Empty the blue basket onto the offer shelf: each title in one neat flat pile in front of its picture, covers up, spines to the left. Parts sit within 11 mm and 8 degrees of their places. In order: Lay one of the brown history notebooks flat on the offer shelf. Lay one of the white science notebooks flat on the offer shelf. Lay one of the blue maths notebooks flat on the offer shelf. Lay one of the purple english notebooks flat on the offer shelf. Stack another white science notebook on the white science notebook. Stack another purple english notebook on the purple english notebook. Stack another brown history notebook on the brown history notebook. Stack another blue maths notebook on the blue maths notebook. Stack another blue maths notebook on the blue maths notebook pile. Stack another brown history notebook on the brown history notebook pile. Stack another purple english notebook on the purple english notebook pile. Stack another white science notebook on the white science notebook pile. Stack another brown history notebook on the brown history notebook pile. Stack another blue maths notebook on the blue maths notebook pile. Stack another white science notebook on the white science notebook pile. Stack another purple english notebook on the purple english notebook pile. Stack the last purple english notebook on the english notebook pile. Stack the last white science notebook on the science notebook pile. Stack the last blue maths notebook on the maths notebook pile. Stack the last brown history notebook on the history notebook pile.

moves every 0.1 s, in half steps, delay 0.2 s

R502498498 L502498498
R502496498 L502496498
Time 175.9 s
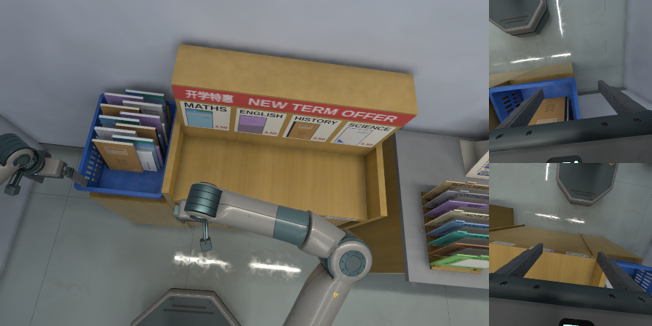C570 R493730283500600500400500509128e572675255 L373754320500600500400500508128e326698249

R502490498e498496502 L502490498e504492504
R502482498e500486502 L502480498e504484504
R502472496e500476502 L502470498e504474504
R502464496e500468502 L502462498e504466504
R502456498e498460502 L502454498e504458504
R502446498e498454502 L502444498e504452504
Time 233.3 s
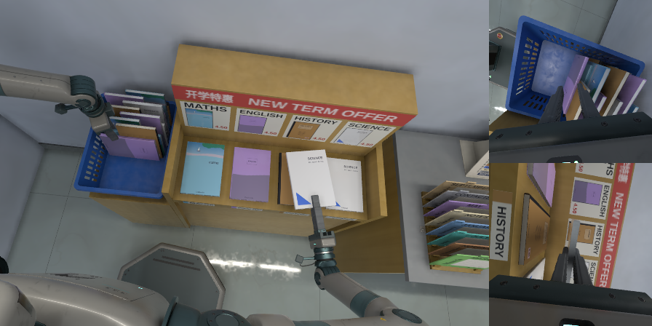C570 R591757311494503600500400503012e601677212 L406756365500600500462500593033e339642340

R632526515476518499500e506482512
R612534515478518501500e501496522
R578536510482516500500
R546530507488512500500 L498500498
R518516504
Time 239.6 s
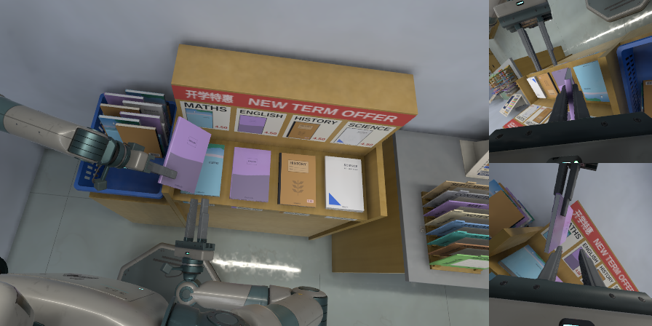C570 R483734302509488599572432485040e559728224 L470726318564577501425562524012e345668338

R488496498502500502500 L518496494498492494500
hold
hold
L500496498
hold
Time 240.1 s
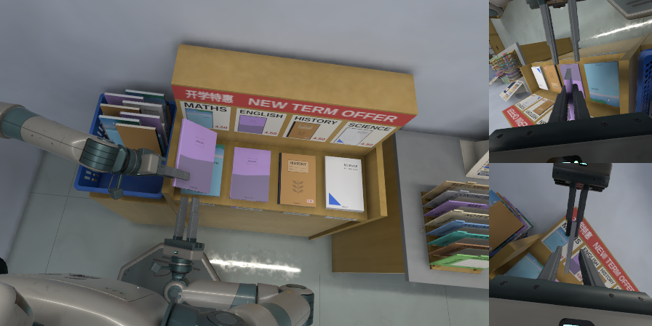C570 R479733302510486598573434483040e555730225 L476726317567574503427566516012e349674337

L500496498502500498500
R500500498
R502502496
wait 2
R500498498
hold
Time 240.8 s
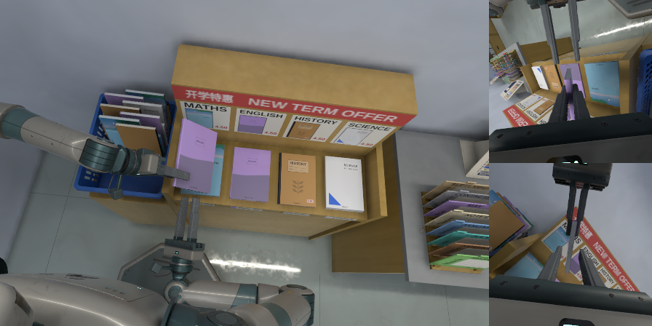C570 R479733302510486598573434483040e555730224 L476726317568573504427566516012e349674337

hold
R501492528
R505488560502502498500
R506484582e499494556
R506486580e501492556
R505490554e503492540
R503494524500500500460
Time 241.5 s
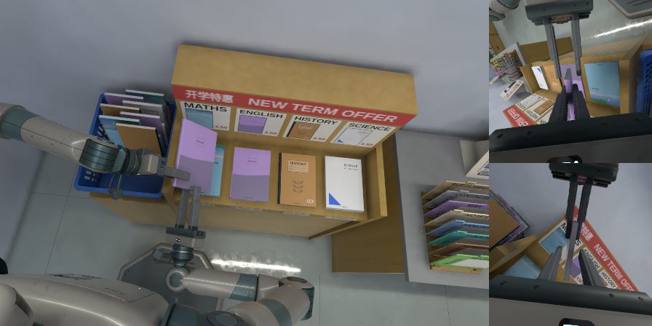C570 R480731315511485598572433482040e555729232 L476726317568573504427566516012e349674337

hold
hold
hold
L500500498500500500518
hold
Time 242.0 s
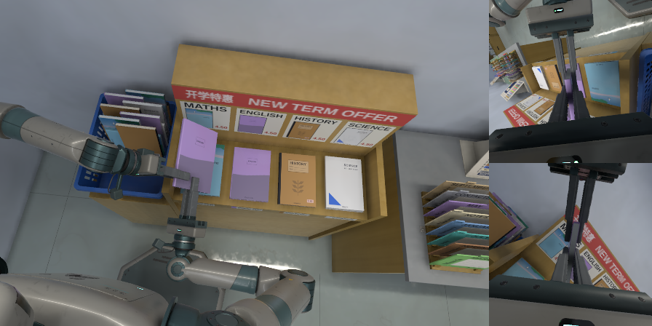C570 R481731318511485598572433482012e555728234 L476726317568573504427566517012e349674337

hold
hold
R502498498 L498496498500498500540
R512508498500500498500 L488486498
R530524501496500494500 L474474499502502502500
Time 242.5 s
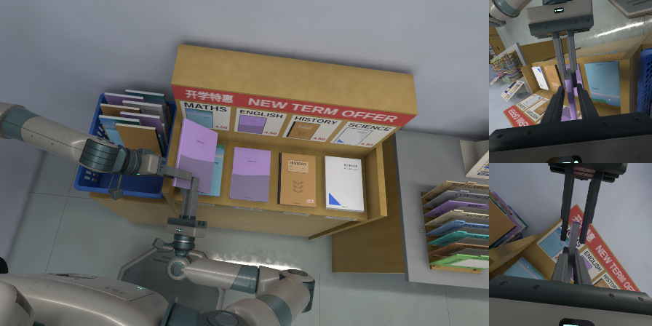C570 R481731318511485598572433482012e555728234 L476726317568573504427566517059e349674337

R564546502488498480500 L452470511506512506500
R594564504481498464500e584442486 L437474526508526512500
R618574507473496447500e600424486 L433498548512542520500
R624574509469496439500e596418490 L436522566513552526500e486382520
R622572511468496437500e584422490 L440540579511558528500e511396522
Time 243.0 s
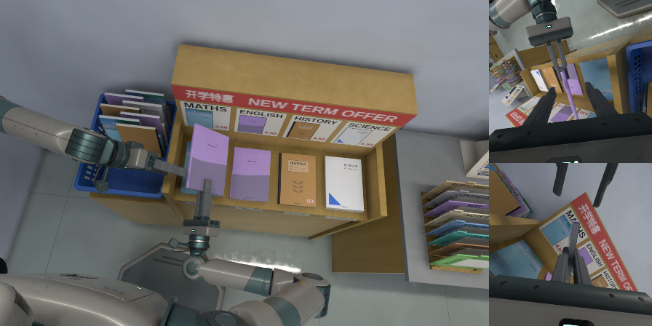C570 R496742319507495600558419492012e569719231 L465721321563578499426560530070e340661338

R614568513467498439500e568428496 L442542581507556530500
R606568515469498443500e554438499 L440544583507558530471
R600570514473498447500e540450503 L436546584509564530500
R586566512479498457500e528466505 L434550590515572530500
R562550510487498472500 L432550596523580529500
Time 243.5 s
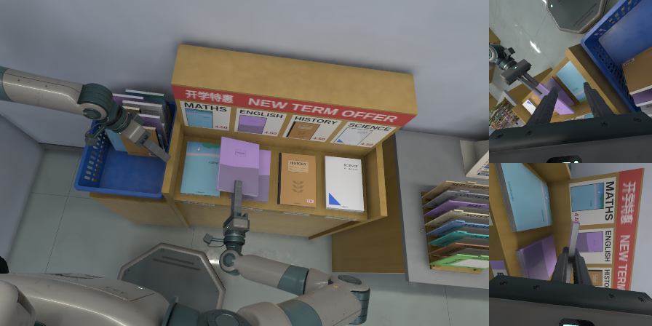C570 R522759322507518598515403517012e585703230 L452732340539590481437541566041e345645342

R534532505492500486500 L432552600531584527500
R514512502 L431552604539586525500
L435554602541582523500
L444558591538572521500e536506509
L458560567530554517500e532514507
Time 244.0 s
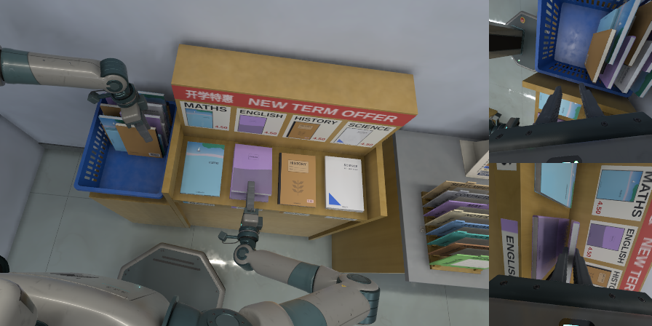C570 R530767324509525596503403525012e587701230 L437744363510599488485513598041e356645346

L475552539520532510500e524514505
L490536518e516518502
L494518504504504502500
hold
hold
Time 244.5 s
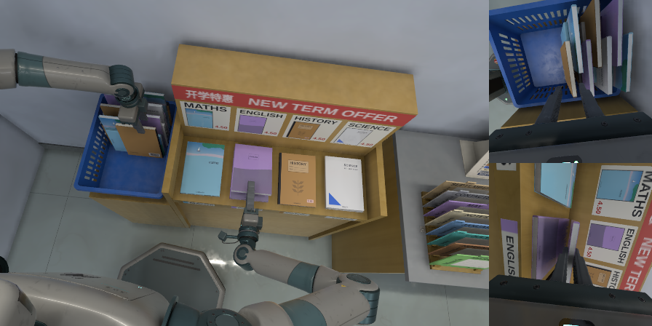C570 R530767324509525596503403524012e587701230 L432754373500600500510500600041e360647347

hold
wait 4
R498502500 L500516500500502500500
R498510502 L502538500
R498510502 L502560500
R498504500502500500540 L500572498
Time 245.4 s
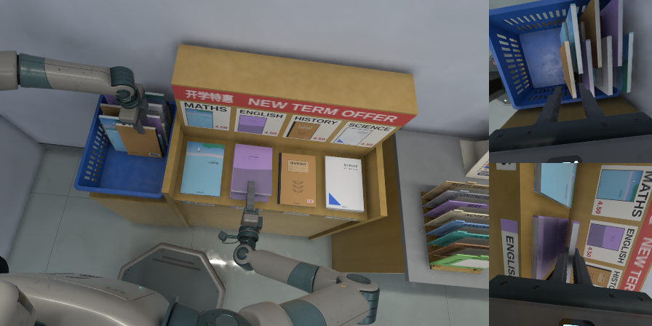C570 R530768324509525596503403524012e586701231 L432757373500600500510500599041e361650347

R498500498502500500540 L496566486
R498500496498500500532 L495554470e508530496
R498504496480500502500 L495534462
R498508492460500503500 L495518462
R498510490446500505500 L497508472
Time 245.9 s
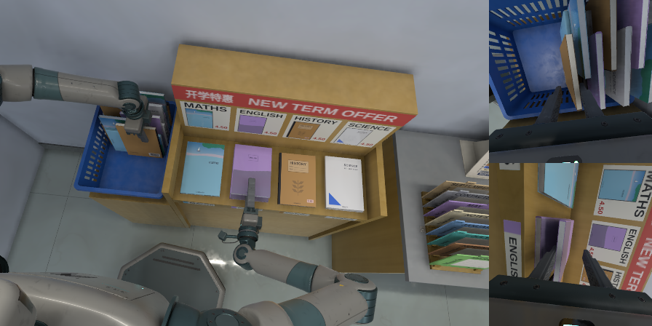C570 R530769324509527596503404527058e586701231 L432770369500600500511500599041e363658346

R496508484442500505500e531442535 L496504486500500500460
R493504472456498505500e525452527
R493502460472498503500
R493502446486500502500 L498498498
R491498444496500502482 L498494498
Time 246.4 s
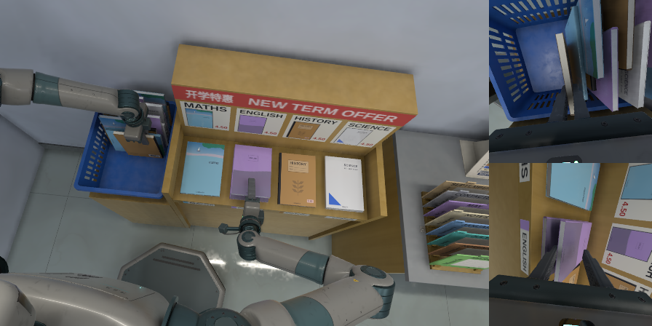C570 R530771321508558581506419558058e592692235 L432772366500600500511500599012e363658346

R485492454502498504500 L498478494
R475486469508494510500 L498456492
R459476477516490520500 L496416486
R441468475521484531500 L496380480e472428503
R429460470527482539500 L497354474e468412501
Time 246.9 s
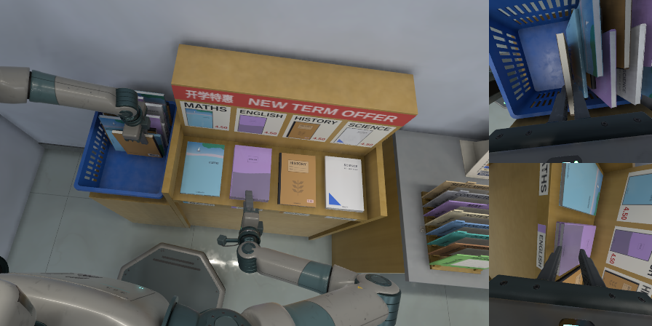C570 R525769311502558581509419558040e594690229 L431765365500600501511499599012e360654346

R425458470529480543500 L497346472498502498500e470404497
R431458472531480543500 L501348470498510492500
R439458478531478543500 L505352470496522484500
R444458483531478541500 L513360468495538474500
R448456487529478541500e494514494 L519368468493552462500
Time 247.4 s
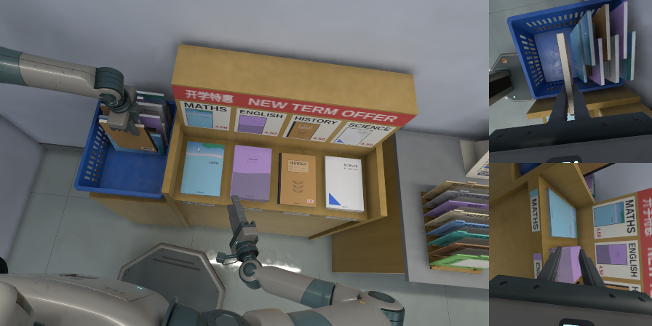C570 R510760306474535590529414542040e594691219 L432732359505600500516499599012e350635344

R448458489529478543500e490520508 L525388463493560454500e421484464
R448458491531478543500e484528520 L527408457493564450500
R446460493531478543500e475536527 L533438449493564450500
R446460495531480543500e469544535 L537464443493564450500
R442460495529480543500 L539482439493564450500
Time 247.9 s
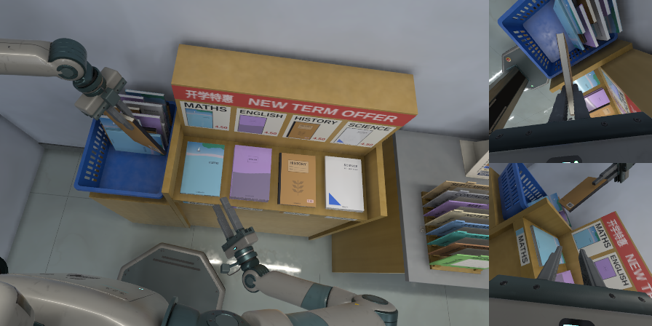C570 R499751303453502588550418529040e591696220 L437709350535593485556492582012e333632337

R440460495529478543500 L538488437493566450500
R438458496531478543500 L536488435493566450500
R438460498531478543500 L534488433493564450500
R438460500529480541500 L532488435493562452500
R442462503527482539500 L528490439493558454500e536568509
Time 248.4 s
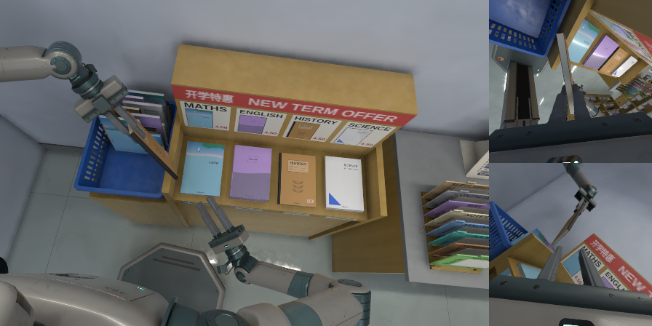C570 R486743303445465576572433521040e581708230 L446706336553573457583468546012e331648335

R454470501521486531500 L521492451495546464500e534550509
R468478499515490522500 L515492464497532474500e526534507
R482488498 L506494480
L502496490500506494500
hold
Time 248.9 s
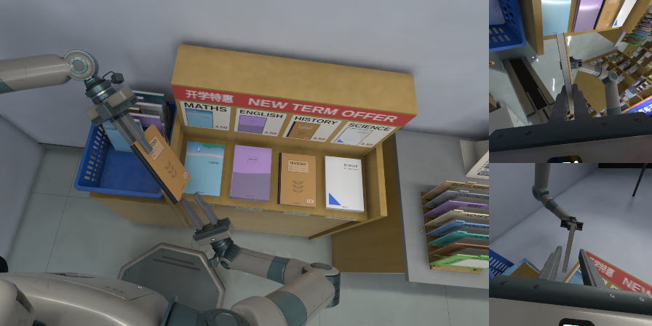C570 R477737304448443564582447520040e570717238 L450705327552558437583449521012e336658337

hold
hold
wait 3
R502500498
hold
hold
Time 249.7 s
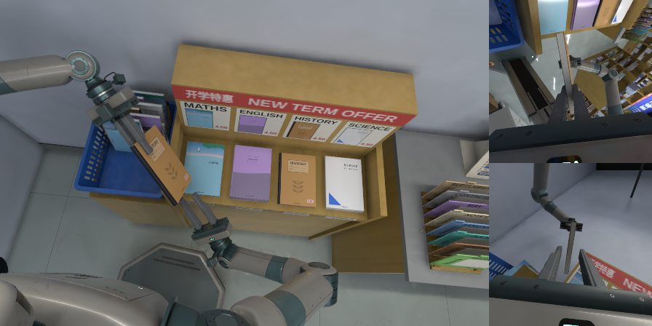C570 R476737304448443563583447520040e569718239 L450705326552558437583448520012e337659337

hold
R482482520
R465466539502498502500
R455452553e483500546
R457454551e485498544
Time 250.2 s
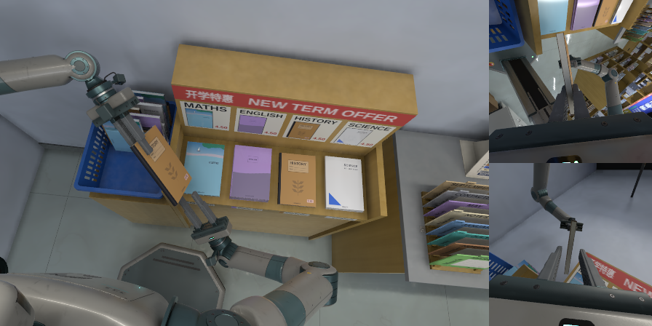C570 R474734307448442563583448520040e568718241 L450705326552558437583448520012e337658337

R469466533e491496530
R486484514500500500460 L500496496
hold
hold
R500498498
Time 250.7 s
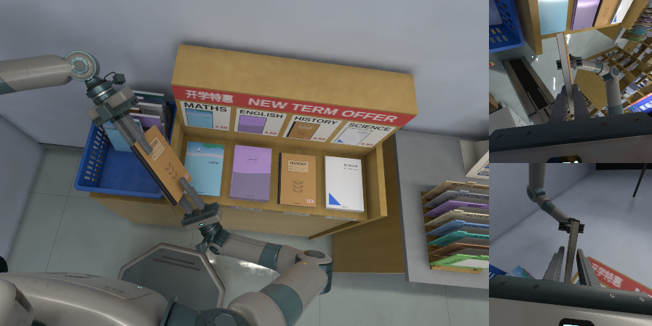C570 R468728314448442562583448520014e566717246 L450705326552558437583448520012e337658337

L500498498500502498518
hold
hold
L500498496500500500500
R502498496 L498496498500500500540
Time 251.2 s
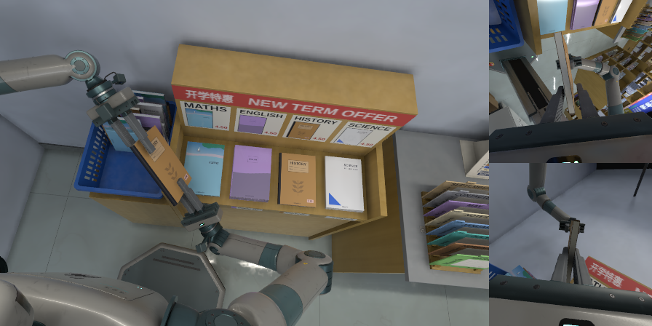C570 R468729314448442563583448521012e566717246 L450705326552557437583447519030e337659337

R512504490500502498500 L490490508
R530514483498504496500 L481482522500498502500
R571526476494512486500 L475480539500488508500
R609534475491518478500 L473486551500476514500
R644536482485526466500e592428430 L481514556501458526500e472468491
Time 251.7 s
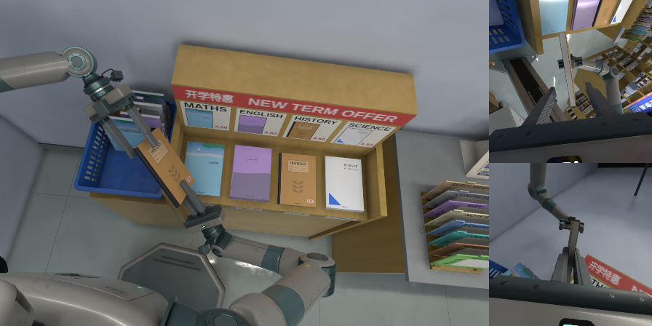C570 R473731312448445565581445519012e570716242 L448703330552558438583449521070e335657336

R662534492483532460500e596412428 L493542554503442534500e474464491
R668532500481534456500e590404428 L503564554509432540500
R664532504481536456500e576408430 L503572554515428540500
R652528506483534458500e559418439 L501568552519428536500
R638528505483532460500e545428449 L499562548519432532463e510450510
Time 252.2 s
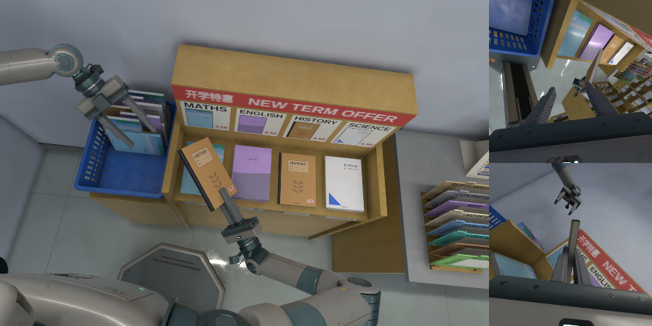C570 R508740310452473584564424512012e591696225 L446712343556575464577468555070e330649335

R630526507483530462500e537434459 L499558546515432528500e526456517
R630530511483532460500 L499558544511432528500e537474523
R634532513483532458500 L497562544505428528500e543512523
R636536517481534456500 L495564544497426528500e555534525
R638538521481534456500 L495566544489424530500
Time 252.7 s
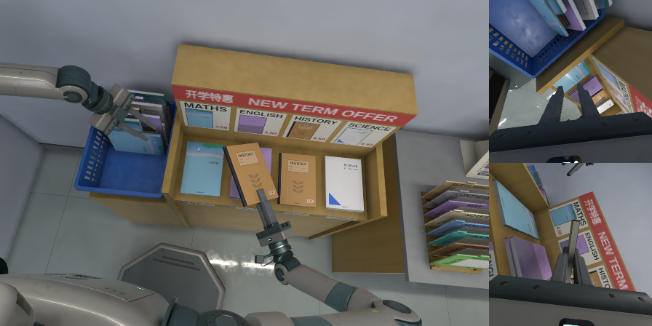C570 R539747313471500596539409512012e599681215 L446727354545589501545476586033e335642338

R633542523481534456500 L493568542483424532500
R623550523483532458500 L491568538477424533500
R606562521483530462500 L491568534475424535500
R580562518487524470500 L491568530475430535500
R552552511493516478500 L491570524481442532500
